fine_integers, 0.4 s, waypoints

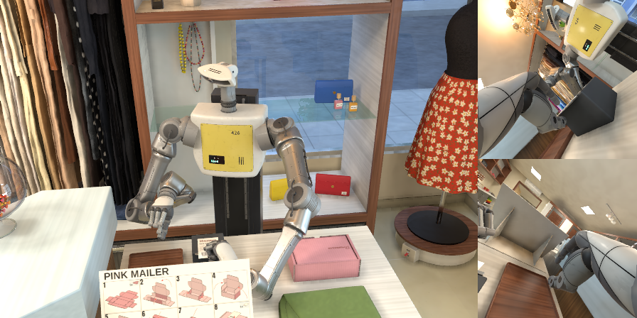R 576 -158 154, 64 0 -77, 77 0 64, 18, tips 15 27 134, 17 74 135, 7 47 80, -11 44 71. L 575 12 83, -44 -71 -55, 50 31 -80, 16, tips 15 -28 134, 17 -73 136, 7 -47 80, -11 -43 72. Base. Camera 1857 338 1118, -88 -15 -45, -15 99 -3
57556,-15754,15375,18145,18146,6571,1763,1464,2679,13424,1659,7432,13502,664,4692,8025,-1059,4389,7140,57545,1152,8321,-10569,-24341,14115,1643,1477,-2764,13440,1657,-7340,13553,710,-4712,8012,-1064,-4344,7150,0,0,0

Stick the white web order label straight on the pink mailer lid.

57560,-15782,15350,18141,18147,6569,1794,1412,2633,13381,1639,7462,13504,654,4692,8078,-1058,4404,7151,56813,984,8351,-10571,-24378,14110,1634,1459,-2774,13477,1597,-7415,13581,703,-4714,8064,-1064,-4320,7200,-2,4,-2
